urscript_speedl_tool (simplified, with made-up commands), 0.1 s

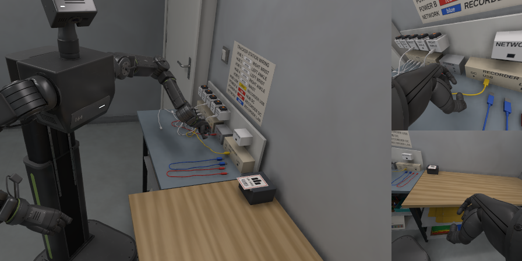R -323 662 581, 9 85 52, 99 0 -16, 14, tips 14 20 90, 14 58 91, 6 36 62, -8 34 55, -18 33 50. L 138 744 1249, 44 88 -20, -41 0 -91, 13, tips 14 -22 90, 14 -58 92, 5 -37 62, -8 -34 55, -18 -32 50. Base. Camera 843, 5 49 87, 100 -10 0

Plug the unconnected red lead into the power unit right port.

right: speedl(in_tool([0.000, 0.000, 0.000, 0.00, 0.00, 0.00]), a=5)
right: rq_move(210)
right: set_thumb([0.000, 0.000, 0.000])
right: set_index([0.000, 0.000, 0.000])
right: set_middle([0.000, 0.000, 0.000])
right: set_ring([0.000, 0.000, 0.000])
right: set_little([0.000, 0.000, 0.000])
left: speedl(in_tool([0.086, 0.110, 0.139, -0.08, 0.00, 0.07]), a=5)
left: rq_move(214)
left: set_thumb([0.000, 0.000, 0.000])
left: set_index([0.000, 0.000, 0.000])
left: set_middle([0.000, 0.000, 0.000])
left: set_ring([0.000, 0.000, 0.000])
left: set_little([0.000, 0.000, 0.000])
set_base([0.000, 0.000, 0.00])
